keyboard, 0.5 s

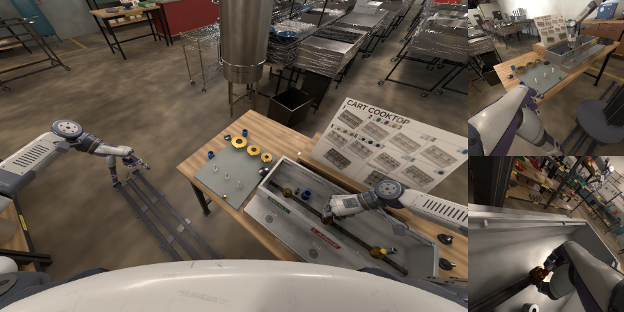R 400 662 197, 0 100 -1, -100 0 4, 17, tips 15 24 124, 15 70 125, 6 43 74, -10 40 66, -21 39 59. L -391 512 316, 23 87 -44, -88 0 -47, 72, tips 15 12 123, 15 -105 124, 6 -44 76, -11 -41 72, -22 -38 67. Base. Head 0 52. Camera 1523, 0 79 62, 100 0 0

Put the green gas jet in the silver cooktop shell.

R> r17 w2 k3 e2 x1 L> d4 f2 q1 x20 thumb 0 -12 1 index 0 17 2 ring 0 1 -4 little 1 0 -1
